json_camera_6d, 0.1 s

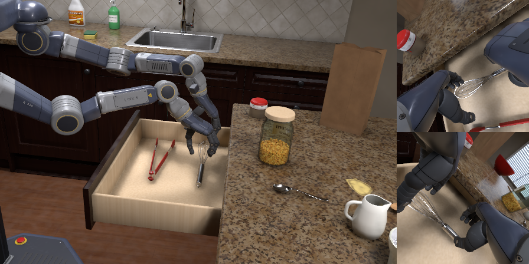R 8 61 1328, -2 93 37, 100 0 5, 42, tips 15 18 125, 21 76 125, 4 76 125, -12 76 122, -27 77 110. L 4 -3 1437, -38 84 39, -93 -35 -14, 78, tips 15 0 124, 21 -93 126, 4 -93 125, -12 -94 122, -28 -95 107. Camera 723, 6 -90 -44
{"right": {"position": [0.008, 0.061, 1.328], "rotation": [-0.045, -0.367, 0.929, 0.999, -0.001, 0.048], "gripper": 0.042, "thumb": [0.015, 0.018, 0.125], "index": [0.021, 0.076, 0.125], "middle": [0.004, 0.076, 0.125], "ring": [-0.012, 0.076, 0.122], "little": [-0.027, 0.077, 0.110]}, "left": {"position": [0.004, -0.003, 1.437], "rotation": [-0.017, 0.418, -0.908, -0.926, -0.349, -0.143], "gripper": 0.078, "thumb": [0.015, 0.000, 0.124], "index": [0.021, -0.093, 0.126], "middle": [0.004, -0.093, 0.125], "ring": [-0.012, -0.094, 0.122], "little": [-0.028, -0.095, 0.107]}}

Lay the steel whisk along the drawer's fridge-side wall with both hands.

{"right": {"position": [0.012, 0.093, 1.341], "rotation": [-0.044, -0.368, 0.929, 0.999, -0.003, 0.046], "gripper": 0.042, "thumb": [0.015, 0.018, 0.125], "index": [0.021, 0.076, 0.126], "middle": [0.004, 0.076, 0.125], "ring": [-0.012, 0.076, 0.122], "little": [-0.027, 0.078, 0.110]}, "left": {"position": [0.016, 0.026, 1.457], "rotation": [-0.018, 0.418, -0.908, -0.927, -0.348, -0.142], "gripper": 0.078, "thumb": [0.015, -0.001, 0.124], "index": [0.021, -0.093, 0.125], "middle": [0.004, -0.092, 0.125], "ring": [-0.012, -0.094, 0.122], "little": [-0.028, -0.095, 0.107]}}
